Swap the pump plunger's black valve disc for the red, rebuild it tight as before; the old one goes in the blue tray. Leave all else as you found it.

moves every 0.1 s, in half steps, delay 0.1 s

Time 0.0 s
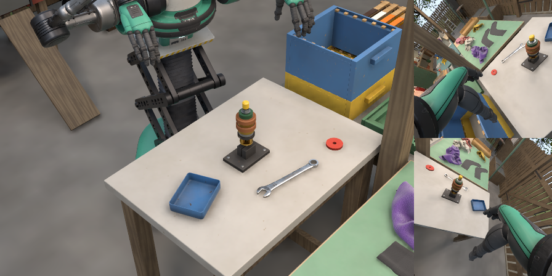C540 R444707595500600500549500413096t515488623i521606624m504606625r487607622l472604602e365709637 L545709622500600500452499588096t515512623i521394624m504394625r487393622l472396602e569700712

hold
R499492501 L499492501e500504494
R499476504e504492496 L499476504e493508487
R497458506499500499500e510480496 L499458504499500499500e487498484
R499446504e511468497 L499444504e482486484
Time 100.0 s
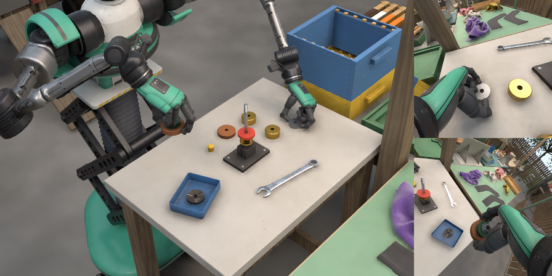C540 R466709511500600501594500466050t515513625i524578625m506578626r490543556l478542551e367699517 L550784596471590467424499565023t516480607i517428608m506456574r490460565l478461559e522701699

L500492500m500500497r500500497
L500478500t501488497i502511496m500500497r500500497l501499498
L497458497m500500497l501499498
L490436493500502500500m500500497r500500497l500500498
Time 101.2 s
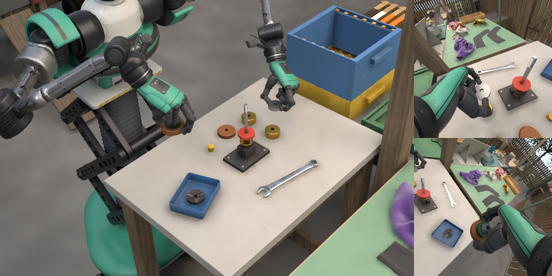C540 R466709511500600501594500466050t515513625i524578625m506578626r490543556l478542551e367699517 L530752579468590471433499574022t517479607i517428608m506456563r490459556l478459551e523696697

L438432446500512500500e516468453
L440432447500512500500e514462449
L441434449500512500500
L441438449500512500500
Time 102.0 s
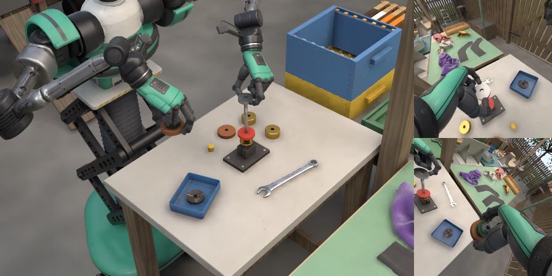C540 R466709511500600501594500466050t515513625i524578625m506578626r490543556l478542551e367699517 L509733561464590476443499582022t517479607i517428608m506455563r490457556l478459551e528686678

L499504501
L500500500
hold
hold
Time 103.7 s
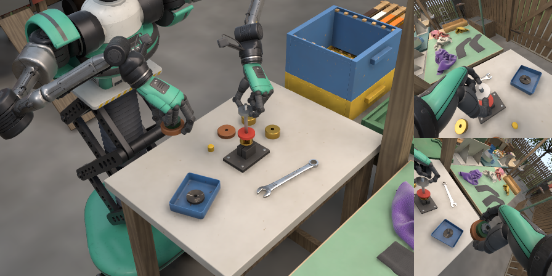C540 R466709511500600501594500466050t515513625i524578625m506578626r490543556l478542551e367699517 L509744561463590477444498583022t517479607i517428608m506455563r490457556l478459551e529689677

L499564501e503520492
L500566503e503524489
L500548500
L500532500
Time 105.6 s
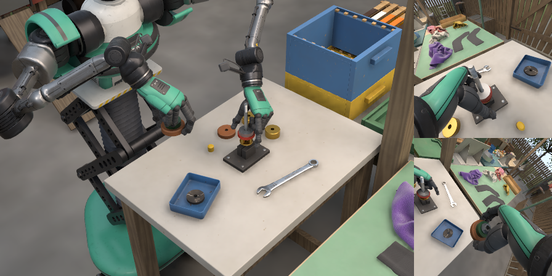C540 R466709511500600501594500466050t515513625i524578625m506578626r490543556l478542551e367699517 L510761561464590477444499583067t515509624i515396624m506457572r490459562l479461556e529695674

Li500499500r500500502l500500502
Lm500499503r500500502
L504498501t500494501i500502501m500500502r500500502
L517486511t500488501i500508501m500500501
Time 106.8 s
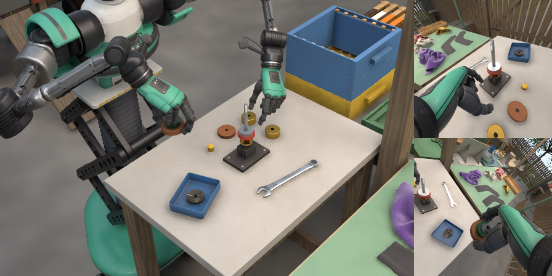C540 R466709511500600501594500466050t515513625i524578625m506578626r490543556l478542551e367699517 L518760585458590490475499597039t515489624i515414626m506457574r490459566l479461559e524697695

L484530586499560501500
L488536562500544503500
L493540535501524501500
L494530514503512500500
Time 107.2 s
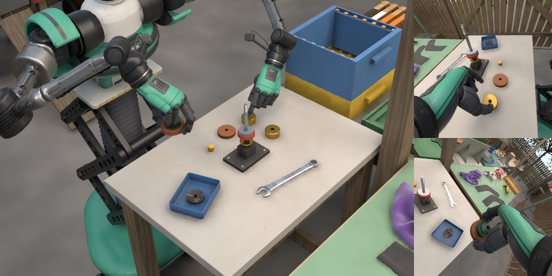C540 R466708511500600501594500466050t515513625i524578625m506578626r490543556l478542551e367699517 L516766602457590505513501599040t515491624i515415626m506457574r490459566l478461560e521700701

L499514504l500500499
hold
hold
L499520499
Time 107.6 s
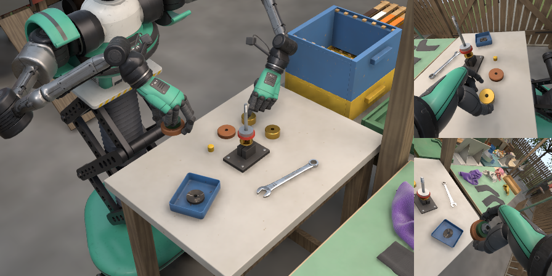C540 R466709511500600501594500466050t515513625i524578625m506578626r490543556l478542551e367699517 L515770604457590508518500598040t515491624i515415626m506457574r490459566l478461560e522701700

L499540499l501500500
L500540500e506504489
L500530500e506500489
L500516500
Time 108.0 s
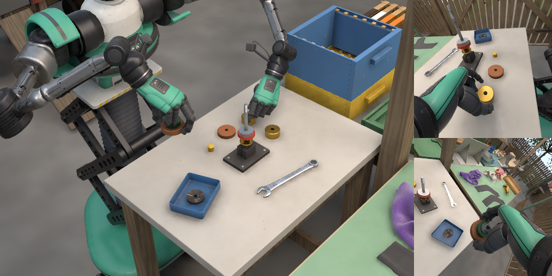C540 R466709511500600501594500466050t515513625i524578625m506578626r490543556l478542551e367699517 L515776604457590509518499598040t515491624i515415626m506457574r490459566l479461559e523702698

L500508500
hold
hold
hold
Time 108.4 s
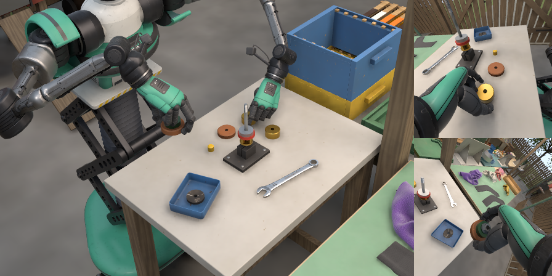C540 R466709511500600501594500466050t515513625i524578625m506578626r490543556l478542551e367699517 L515779604457590508518500598040t515491624i515415626m506457574r490459566l479461559e523702697

Lt500495500i500504500
hold
Li500504500
Lt500496500i500504500
Li500505500
Lt500497500i500505500
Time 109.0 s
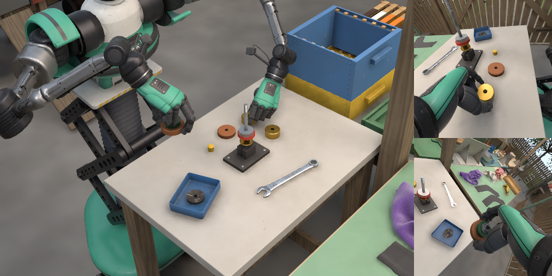C540 R466709511500600501594500466050t515513625i524578625m506578626r490543556l478542551e367699517 L515779604457590508518500598032t515485624i515420626m506457574r490459566l479461559e523702697

Lt500497500i500505500
Lt500496500i500505500
Lt499500500i500506500
Lt500497499i500504499
Lt500490499i501510498m500500498r500500498l500500498
Lt501483497i501515496m500500497r500500497
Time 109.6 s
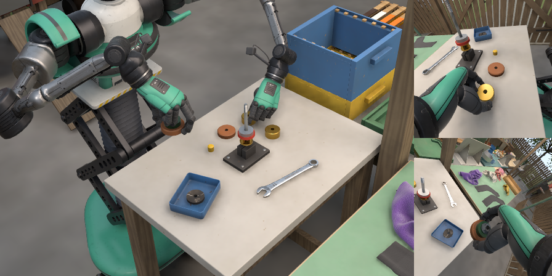C540 R466709511500600501594500466050t515513625i524578625m506578626r490543556l478542551e367699517 L515779604457590508518500598027t515484624i515426626m507457574r490459566l479461559e523702697

L499492501t501482497i502516497m500500497l501500497
L499478501t501481496i502517496m500500497r500500497
L499454496499498499500m500500497r500500497l501499497
L499430490500492500500m500500497
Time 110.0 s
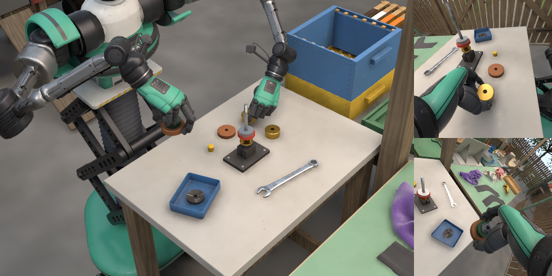C540 R466709511500600501594500466050t515513625i524578625m506578626r490543556l478542551e367699517 L515776604458590508518500598025t515482624i515427625m507457570r490459562l479461556e523702698

L497414475500482500500t502482497i502518496m500500497r500500497l500500498
L495412455500470500500m500500497l500500498
L493414439500460500500
L493414433500458503500m500500497r500499497l500499498
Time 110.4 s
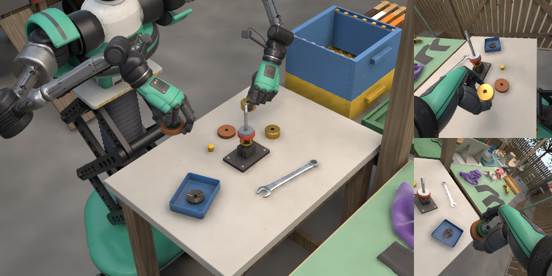C540 R466709511500600501594500466050t515513625i524578625m506578626r490543556l478542551e367699517 L514758596457590501502500600025t515482624i515427625m507457566r490460559l479460553e521699701

L492416432499458501500e511472475
L492420429500458500500
L492422426500460500500m500499499r499499499l500499499
L491424425500462500500
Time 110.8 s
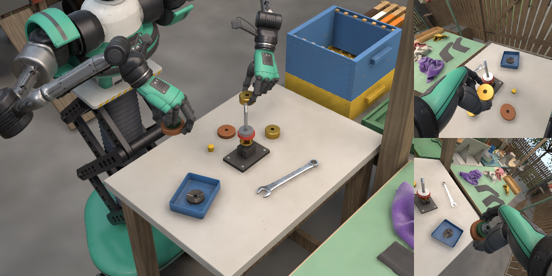C540 R466709511500600501594500466050t515513625i524578625m506578626r490543556l478542551e367699517 L513741581458590489472499596025t515482624i515427625m507456564r490459557l479460552e523694696

L491426425499462501500
L491430425499462501500m500499499r500499499e510448434
L492452441500470500500e507460445
L496494467500484500500e504486468
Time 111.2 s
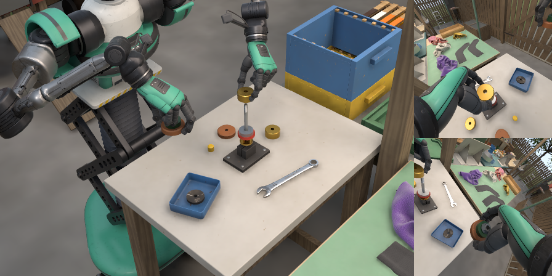C540 R466709511500600501594500466050t515513625i524578625m506578626r490543556l478542551e367699517 L511727565463590478448499585026t515482624i515427625m507455563r490458556l478459551e527685683

L499520490e503502489
L500514500
L499502501
hold
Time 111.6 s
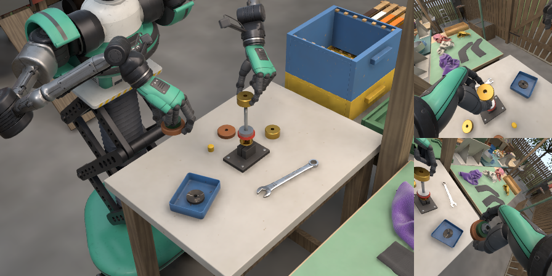C540 R466709511500600501594500466050t515513625i524578625m506578626r490543556l478542551e367699517 L511729562463590477444499583026t515482624i515427625m507455563r490457556l478459551e527683679

hold
L500498500
hold
hold
L501500501499498499500
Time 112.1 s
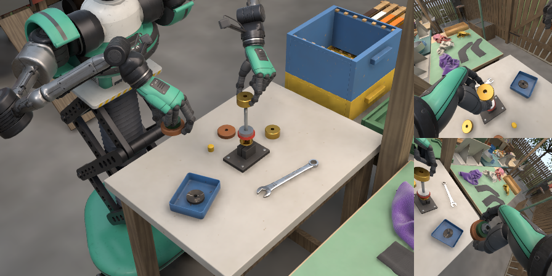C540 R466709511500600501594500466050t515513625i524578625m506578626r490543556l478542551e367699517 L511729562463590477444499583026t515482624i515427625m507455563r490457556l478459551e527683679

L500502500
L500506500497500500500
L500508500
L501510501
